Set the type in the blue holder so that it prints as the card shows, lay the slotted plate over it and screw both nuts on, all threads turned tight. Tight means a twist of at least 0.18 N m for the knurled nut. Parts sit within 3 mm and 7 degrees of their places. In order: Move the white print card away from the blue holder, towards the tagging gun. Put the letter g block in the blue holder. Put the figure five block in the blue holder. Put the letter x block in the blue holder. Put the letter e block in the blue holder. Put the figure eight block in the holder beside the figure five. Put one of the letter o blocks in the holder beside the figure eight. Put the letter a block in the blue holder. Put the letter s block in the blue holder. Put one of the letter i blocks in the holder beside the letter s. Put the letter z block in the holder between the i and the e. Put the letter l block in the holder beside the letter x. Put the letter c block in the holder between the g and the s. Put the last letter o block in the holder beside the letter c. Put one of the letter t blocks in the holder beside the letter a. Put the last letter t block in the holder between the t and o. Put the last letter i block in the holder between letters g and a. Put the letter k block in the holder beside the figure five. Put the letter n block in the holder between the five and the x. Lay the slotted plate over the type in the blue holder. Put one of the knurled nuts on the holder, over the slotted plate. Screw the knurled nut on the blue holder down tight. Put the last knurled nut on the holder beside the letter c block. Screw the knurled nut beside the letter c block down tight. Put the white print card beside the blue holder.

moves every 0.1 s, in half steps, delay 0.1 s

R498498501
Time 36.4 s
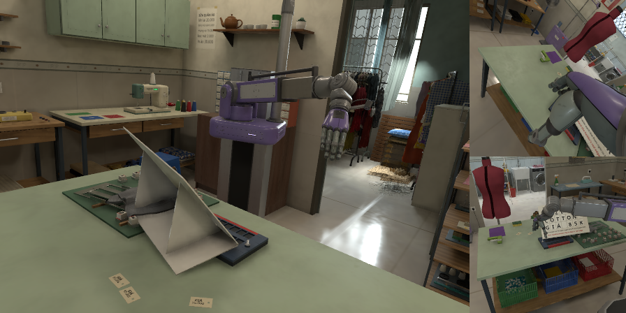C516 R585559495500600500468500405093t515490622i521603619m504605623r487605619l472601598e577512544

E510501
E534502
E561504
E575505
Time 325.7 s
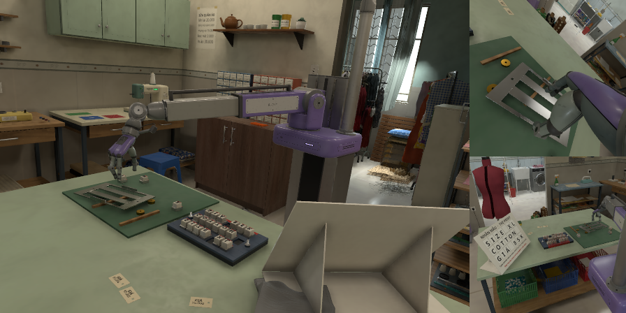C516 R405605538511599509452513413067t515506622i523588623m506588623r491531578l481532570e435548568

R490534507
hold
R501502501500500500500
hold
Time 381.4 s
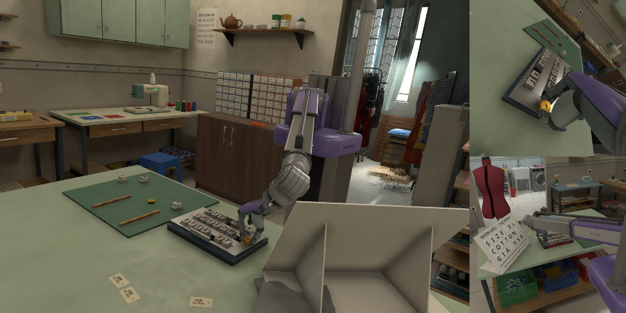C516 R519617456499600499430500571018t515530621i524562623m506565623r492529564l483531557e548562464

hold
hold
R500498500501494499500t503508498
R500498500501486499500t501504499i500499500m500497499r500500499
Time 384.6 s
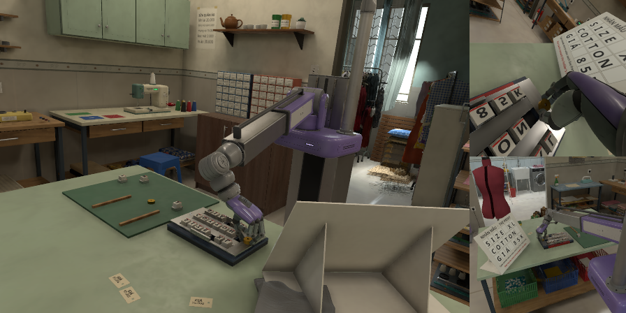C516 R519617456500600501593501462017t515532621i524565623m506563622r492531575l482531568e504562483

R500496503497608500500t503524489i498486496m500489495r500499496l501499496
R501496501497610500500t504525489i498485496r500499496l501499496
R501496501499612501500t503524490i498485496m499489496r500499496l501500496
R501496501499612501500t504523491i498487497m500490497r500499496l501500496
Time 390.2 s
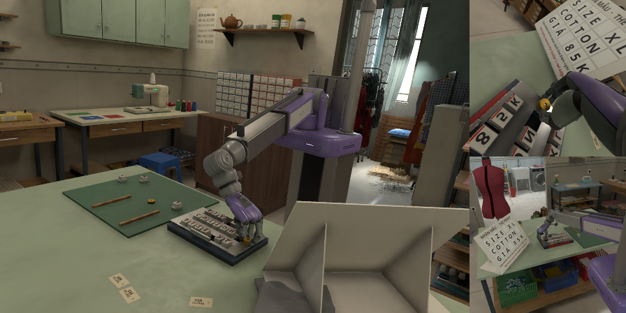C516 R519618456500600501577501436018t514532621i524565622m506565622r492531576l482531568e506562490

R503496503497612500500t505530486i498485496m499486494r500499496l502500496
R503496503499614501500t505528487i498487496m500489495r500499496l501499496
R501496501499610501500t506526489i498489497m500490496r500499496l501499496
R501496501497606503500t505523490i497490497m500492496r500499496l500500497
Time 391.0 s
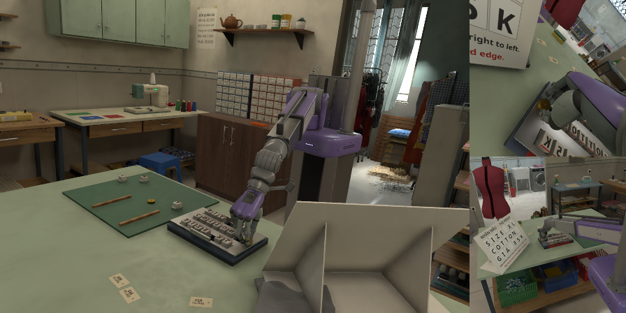C516 R520618457501600501439502421017t514532621i524565623m506563622r492528568l483530559e539562505

R499496499500608503500t504512496i499495499m500497499l500501499
R499496499500610503500t504511496i499496499r500500497
R499496499500612503500i499497499r500501497
R497496500501612501500t504513496i499496499l501500500
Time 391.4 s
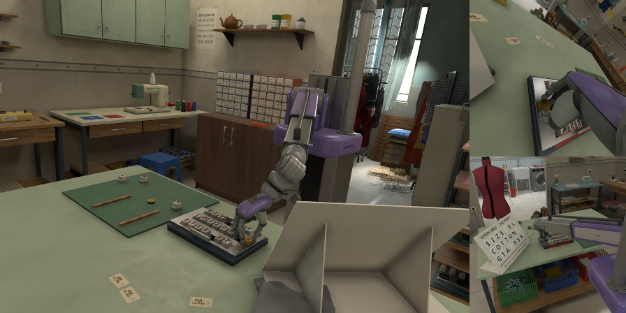C516 R520618456501600499401501486018t514531622i524564623m505563622r492528565l483531557e551562491

R497496500501612501500t505517494i499494498m500496498
R497496500503602503500t505520492i498492498m500494497
R497496500504588501500t505521492
R496494501503560500500t505523491i498491498m500492497
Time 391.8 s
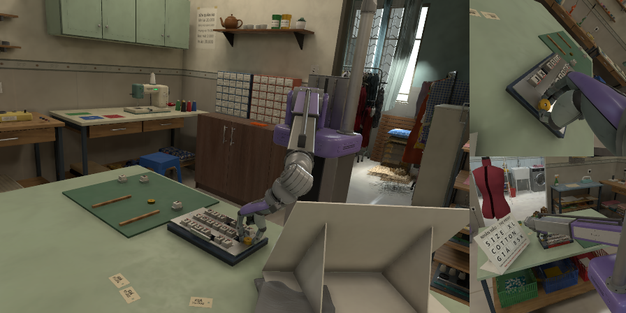C516 R520618456500600499418500558017t514532621i524564622m505563621r492529564l483531556e551562470

R496494501501532499500t505523490i498489497
hold
R497496503500504500500t506522491i499491497
Rt506521492i499491498m501493497
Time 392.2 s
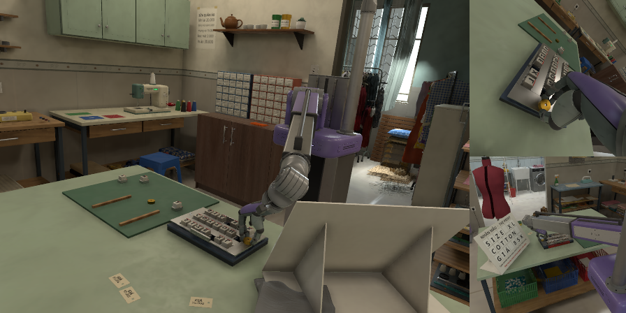C516 R520618456500600500432500574017t513532621i523564622m505563622r492529564l483531556e547563463

Rt506520492i499492498
Rt505519493m501494498
R496494501501498501500t503511497i499496499m500497499r500500499
R496494501501494501500t500501500i500499500m499500500r500500499
R496496501500476500500t500500499i500501500r499500500
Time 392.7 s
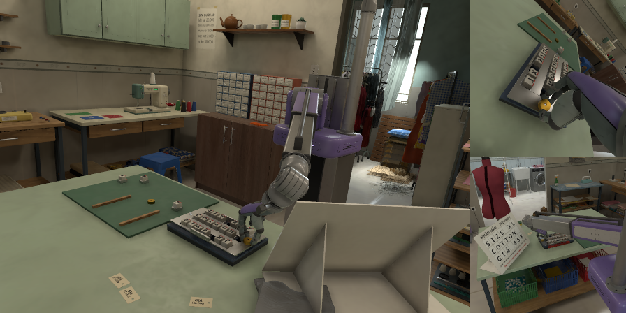C516 R520617456500600500432500574017t514531622i524564622m506563622r492529564l483531556e547563463

R496496501500448500500i500501500m500501500r499500500
R497496503500422500500t501501500i500502500m500501500r500500499
R500496503500404500500t500501500i500502500m500501500r500500499
R501498504499392501500t500499500i500504500m500503500
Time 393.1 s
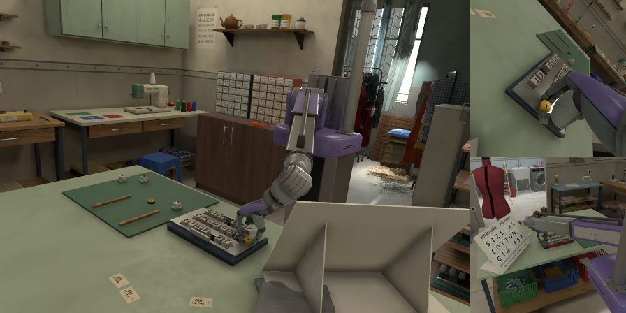C516 R519617456500600500412500548022t514528622i524565622m505564622r492529564l483531556e550562470

R500498506499388501500t499499499i500502500
R500498506497388500500i500501500
R500496503497390500500i500498500
R500496503497390500500i500497500
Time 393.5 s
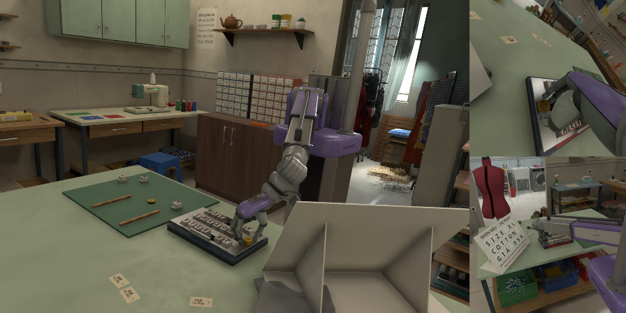C516 R519617456500600501404501472026t514526622i524568622m505567622r492529564l483531556e551562491

R500496503497394500500t501498500i500499500m501501500r500500503l500500506
R499498504499396499500i500502500m501502500r499501510l500500505
R497498503499398499500m501502501l499501509
R497498503497398497500i500503501l500500505
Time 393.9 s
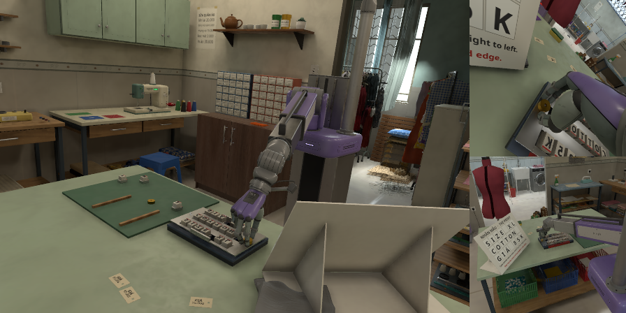C516 R520617456500600502450501413027t514525621i524567622m506568622r492529568l483531560e539561505

R499496501497396497500r500502505l499501507
R499496501497390497500i500501500m500501500r500501503l500501502
R499496499497388497500r500501503l500501502
R499496499500388497500l500501503
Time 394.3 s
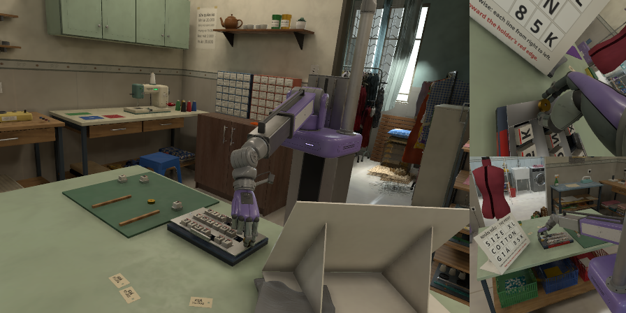C516 R520617456499600501522501403030t514525621i524570623m506569623r492531576l482532567e521562504

R500496500500388497500
R497498503500388497500
R499498504500398497500
R500496503503414497500t501501500m500499500l500500501
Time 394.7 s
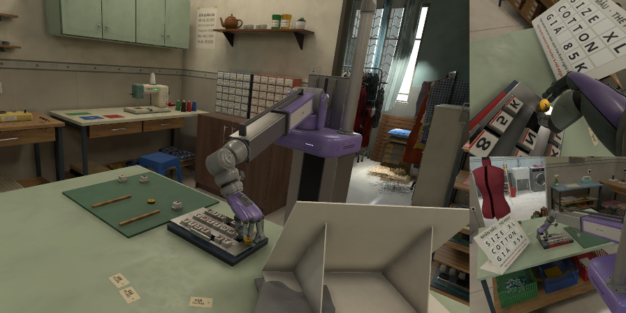C516 R519617456499600499585501448030t514525621i524570623m506570623r492531578l482532570e506562489

R501496501503444497500t501504500i500497500m500495500
R500498500501472499500
R500498503501494499500i500497500m500495500
R500498503501510499500t500503500i500497500
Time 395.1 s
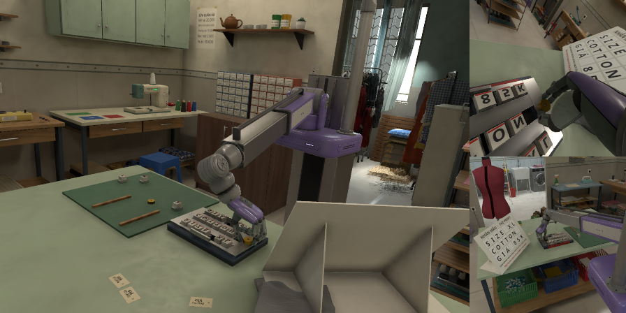C516 R519617456500600499599500488024t515528621i524568623m506566623r492531578l482532570e503563478

R500498503500540500500t500503501i500497500m500499500
R499498501500568500500t500499500i500499500
R500496503500592500500t501510497i499496499m500494498r500500498l501500499
R500498503500604500500t503522491i498490497m499487495r500499496l501499496
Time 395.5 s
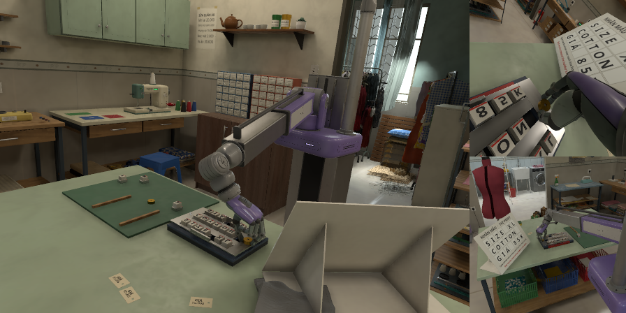C516 R519618456500600500593500464021t515529622i524566623m506565623r492531578l482532570e504563484

R501498504499610501500t504528487i498486496m499485493l502499496
R501496504499610501500t504526489i498488497r500499496l502499496
R501496504499612501500i498487497m500487495r500499496l502500496
R503496503499612501500r500499496l501499496
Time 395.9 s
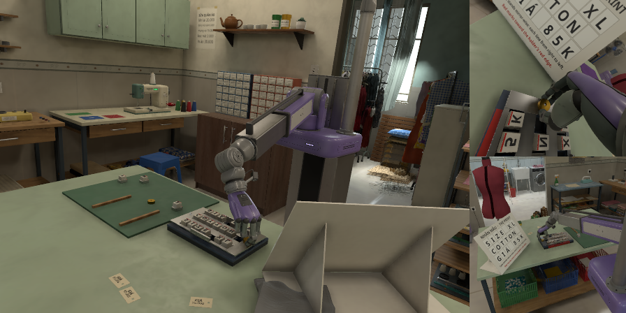C516 R519618456500600501542501409016t514532621i524564622m506562622r492530575l483531566e516562501

R503496503497608503500t504522491i498489497m499489496r500499496l501499496
R503498503497602503500t504517494i499492498m499492497r500499496l500499496
R501498501499600501500t503512496i499495499m499494498r500499496
R503496500499600501500t502509497i500496499m500496498r500499496l500500498
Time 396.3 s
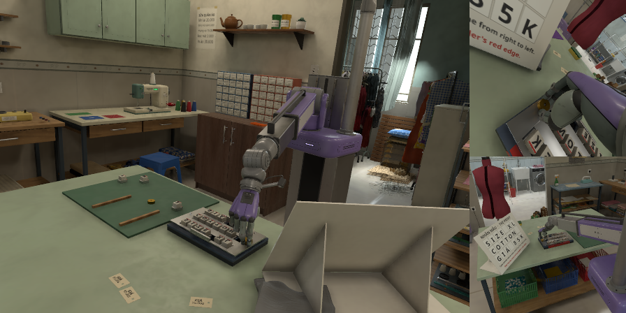C516 R519618456501600501467501406017t515531621i523564623m506562622r492529570l484530561e534562506

R503498500500604503500t502507498i499497499m500497499r500499496l500501498
R500498500500608503500t502507498r500500496
R500498500500612503500t503510497i499496499m500496499
R499496499501614501500t503515495i499493499m500493498
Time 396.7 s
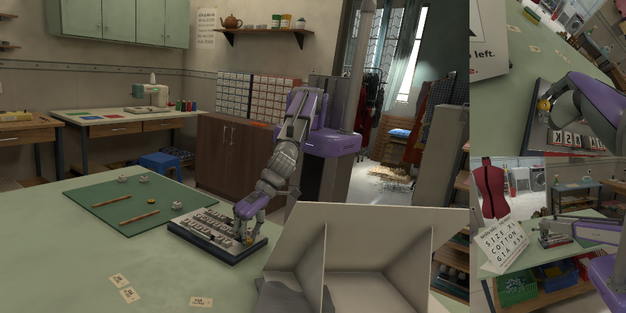C516 R519618456501600500412501452018t514530622i523564623m506563623r492528566l483531557e548562497

R499496499501612501500t503517494m500493497r500501498
R499498499501612501500t504518493i499492498m500492497
R499498499501606501500t504513496i500495499m500495498r500500498
R499496499503594500500t504512497i500496499
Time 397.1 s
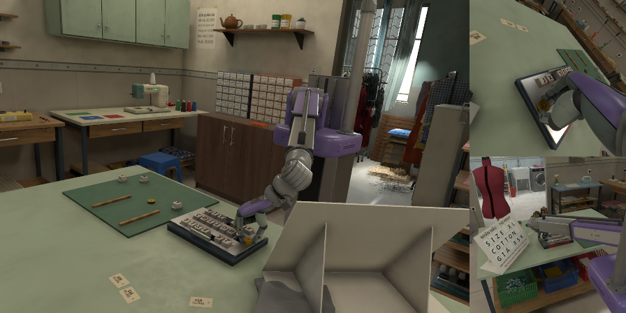C516 R520618456500600499405501530017t514530621i523563623m506562623r492529565l483531557e552562477

R497496500503568500500
R497496500503540500500t504511497i499496499
R497496500500518500500i499497499m500496499
Rt504510497
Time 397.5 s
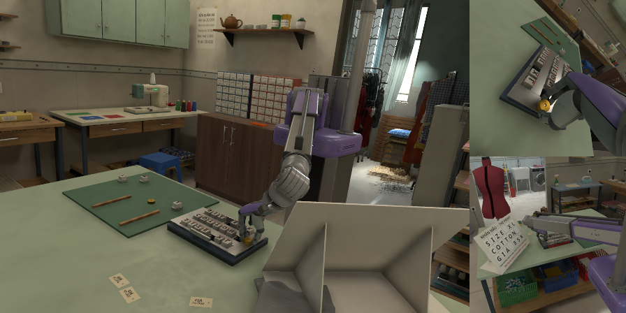C516 R520618456500600500431500572018t514530622i524564623m506562623r492529564l483531557e547563463

hold
hold
R497498500500494500500t503507498i500498500m500497499
R497498500500486500500t501502500i500499500m500499500r500500499
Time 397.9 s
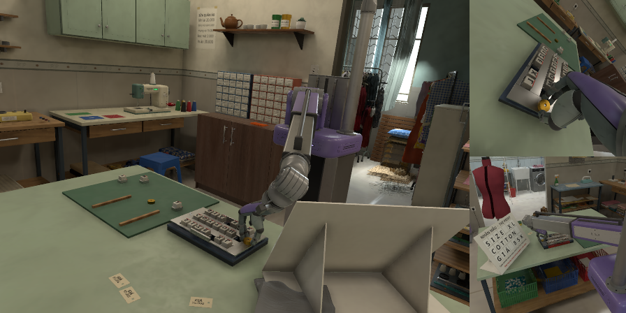C516 R520617456500600500433500574018t514530622i523564622m506562623r492529564l483531557e547563463

R497498500500460500500t500499500i500501500m500501500r500500501
R497498500500432500500r499500500
R499498501500408500500t500499500i500501500m500501500r500500499
R500498503500396500500i500502500m500502500r500500499
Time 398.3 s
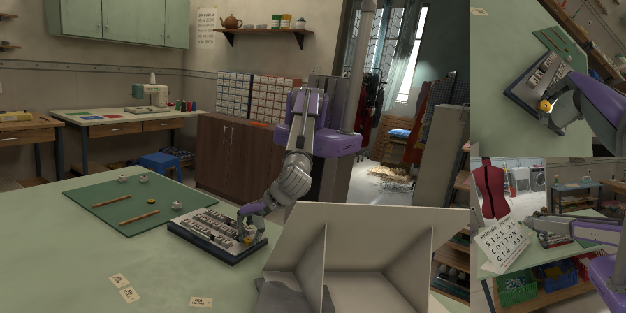C516 R519617456500600500415500553021t514528622i523565623m506563623r492529565l483531557e550562469

R501498504499390501500t500497500i500504500m500504500
R501498504497390500500t500496499m500505500
R501498504497390500500i500501500
R500498503497390500500t500499500i500499500
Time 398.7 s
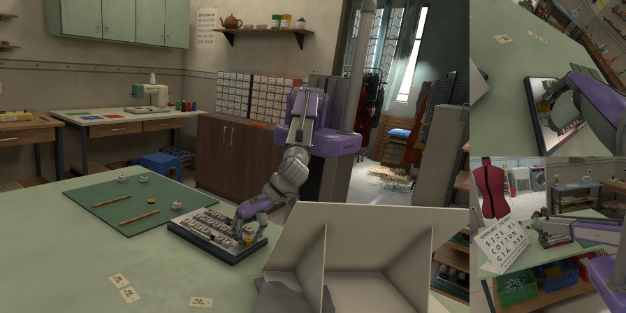C516 R519617456500600501402501479027t514525622i523568623m506567623r492528565l483531557e551562489

R500498503497392500500r500500501
R497498503497396500500
R497498503499400499500
R497498503497400497500
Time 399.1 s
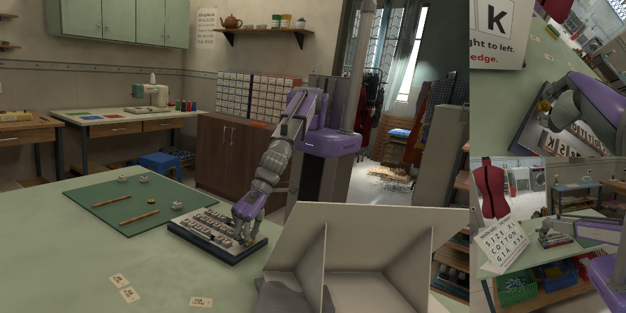C516 R520617456499600501444501417029t514524622i523567623m506569623r493528566l483531557e541562504

R499498501497396497500r500500499
R499498501499392496500
R500498500500390497500m500499500
R500498500499388496500
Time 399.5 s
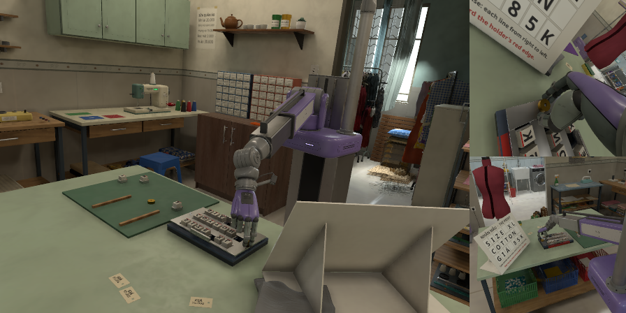C516 R519617456499600501515501401029t514524622i523567623m506569623r493528565l483531557e523562505

R500498500499386496500
R499498501501388496500m500501500
R500496503503396497500i500501500m500503500r499500503l500500502
R500496503503406497500t501501500i500502500m501500500r499502510l499500509
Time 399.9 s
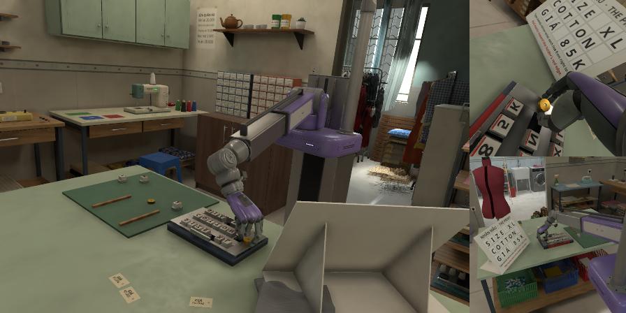C516 R519618456499600499581501442028t514524622i523567623m506568623r493528565l483531557e507562491

R501496501501432499500t501505500i500498500m501495500r499503512l499501513
R500496500501462499500t501506500
R500498503
R500498503501502499500t500501500i500498501m500499500l500501502
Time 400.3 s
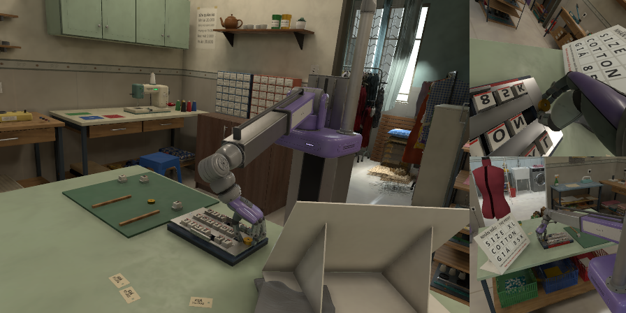C516 R519618456499600499599501488023t515528622i523567623m507565623r491531577l482531569e503562478

R500498503501528499500t501511496i500496499m499493497r500499498l501500499
R500498503501558499500t502522491i499490497m499488495r500499496l501499497
R500498503500584500500t503526488i498488496m499485493l502499496
R500498503499600501500t503524490m499486494r500499496l502499496
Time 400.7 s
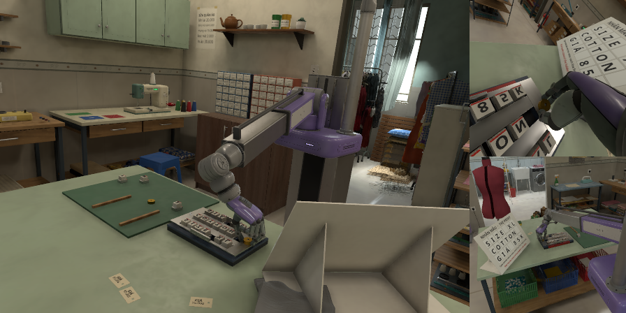C516 R519618456500600501595500469018t515531621i524564622m506564623r491531577l482531568e504563483

R500496503497610500500t503525490i498488497m499485494r500499496l502500496
R501496501497612500500t503526489m500484494r500499496l501499496
R499498501499612501500t503523491i499491498m500484494r500499496l501499496
R497498500499610501500t505521492i499494499m498485494r500499496l500500497
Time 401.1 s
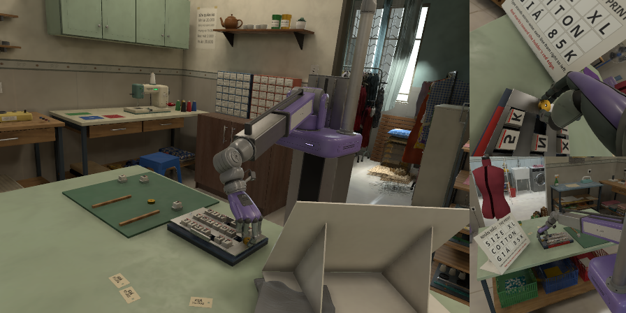C516 R520618456500600501549501413018t513531621i523562622m507567624r492530573l484530563e514562500

R496498501499608501500t506513496i500499500m496487495r500499496l501500497
R493500502500606503500t504505499i500503501m496491497r500499496l500500496
R489500503501604504500t502498501i501506501m496491498r500500496l500501499
R487500504501604504500t500497501i501502500r499503510l499503512
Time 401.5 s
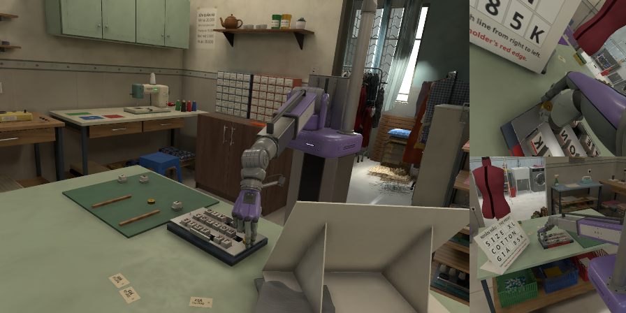C516 R521617456502600500475501403018t515534621i523561622m511574625r492528568l484530558e533562506

R487500507501606504500i501500500m494486496
R487500510504610504500i500499500m492483495
R485500513506614503500m491481494l500500503
R485500516506616503500m492483494l500500502
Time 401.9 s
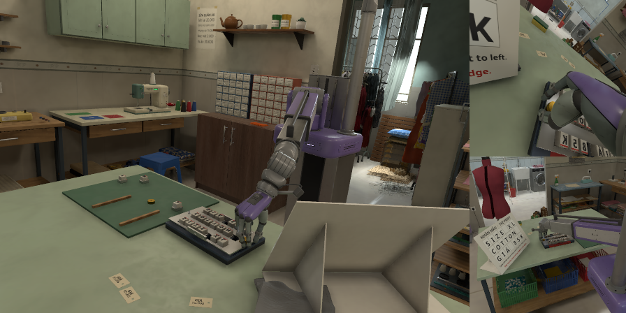C516 R522617454502600498417501444021t515531622i524564623m513571625r491531578l483532569e548562498

R493500510506618503500
R496498513506618503500
R500498514506612500500m497493497
R503498514504600499500
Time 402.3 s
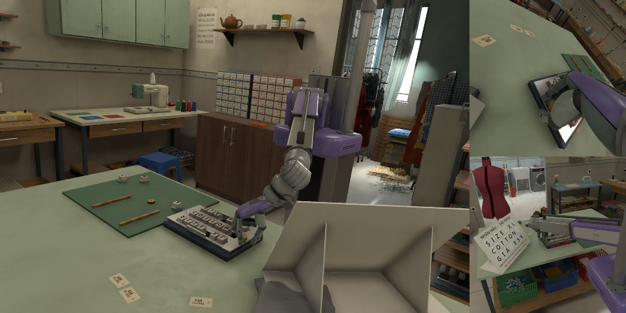C516 R519617455500600498402501522017t515531622i524564623m507562622r491532579l482532570e552562478

R504498513504582499500m497495498
R504498510504554499500m498500500
R501498504504526499500m498505503
R500500503501510499500m499508504
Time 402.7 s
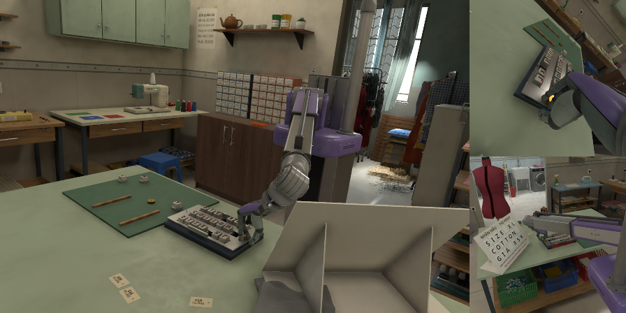C516 R519617456499600499430500571012t515531622i524564623m504553618r491532579l482532570e547562464

Rm499510505
Rm500512505
Rm500514506
Rm500515506
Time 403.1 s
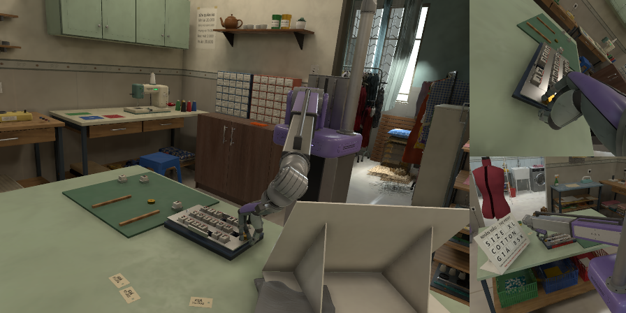C516 R519617456500600499433500574013t515531622i524564623m504554619r491532579l482532570e546562462

R503500500m500517506
R503498497m501518506
R504494496m501519505
R503490497m502518505
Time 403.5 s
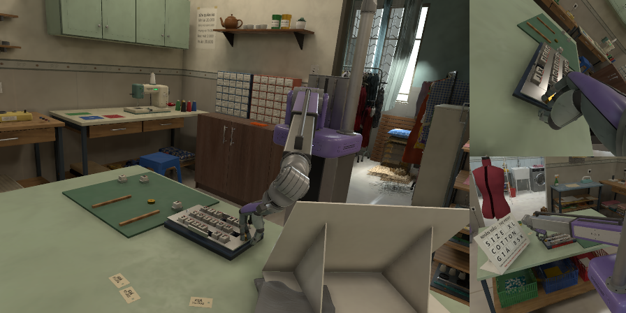C516 R520617455500600500433500574015t515531622i524564623m505558621r491532579l482532570e547562462

R501482499t500496500i500504500m502521503
R497472503t500493500i500507500m502523502
R496462504500492500500t500492500i500508500m502524500
R499456504500482500500t500494500i500506500m501506499
